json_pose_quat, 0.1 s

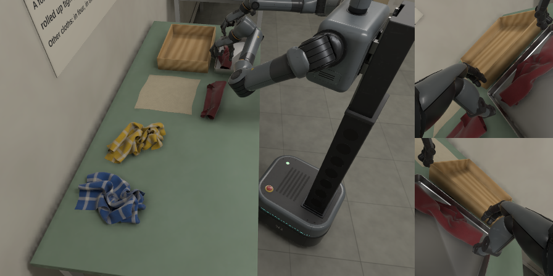R 688 -230 99, 0 0 -100, 85 53 0, 61, tips 16 8 123, 27 86 124, 6 86 125, -13 40 67. L 591 -1 100, 0 -1 -100, -96 -26 0, 62, tips 17 -7 124, 27 -86 125, 6 -86 125, -13 -40 67. Base. Camera -157 1144 963, 40 -55 -73, -80 -60 1
{"right": {"position": [0.688, -0.230, 0.099], "rotation": [0.002, -0.483, -0.876, 0.000], "gripper": 0.061, "thumb": [0.016, 0.008, 0.123], "index": [0.027, 0.086, 0.124], "middle": [0.006, 0.086, 0.125], "ring": [-0.013, 0.040, 0.067]}, "left": {"position": [0.591, -0.001, 0.100], "rotation": [0.002, 0.794, -0.607, 0.003], "gripper": 0.062, "thumb": [0.017, -0.007, 0.124], "index": [0.027, -0.086, 0.125], "middle": [0.006, -0.086, 0.125], "ring": [-0.013, -0.040, 0.067]}, "base": [0.000, 0.000, 0.000]}

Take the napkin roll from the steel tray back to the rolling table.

{"right": {"position": [0.705, -0.239, 0.091], "rotation": [0.003, -0.494, -0.870, -0.001], "gripper": 0.062, "index": [0.028, 0.086, 0.124], "ring": [-0.013, 0.040, 0.066]}, "left": {"position": [0.595, -0.015, 0.093], "rotation": [-0.001, 0.828, -0.561, 0.004], "thumb": [0.017, -0.008, 0.124], "middle": [0.006, -0.085, 0.125], "ring": [-0.013, -0.040, 0.066]}, "base": [0.000, 0.000, 0.001]}
